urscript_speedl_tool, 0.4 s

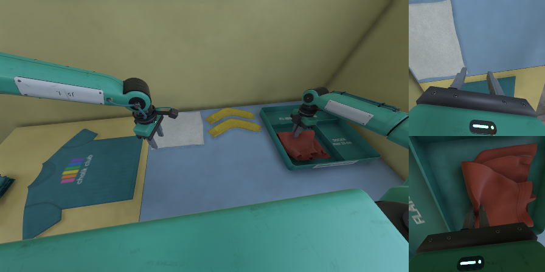R 476 559 449, 2 98 -20, 13 -20 -97, 10. L -186 435 319, 0 100 0, -21 0 -98, 49. Base. Head -8 52. Camera 588, 0 79 61, 100 0 0

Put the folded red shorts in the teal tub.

speedl(in_tool([0.005, -0.029, -0.002, -0.03, 0.00, 0.02]), a=5) # right
rq_move(157) # right
speedl(in_tool([0.000, 0.000, 0.000, 0.00, 0.00, 0.00]), a=5) # left
rq_move(141) # left
set_base([0.000, 0.000, 0.000])
set_head([0.00, 0.00])
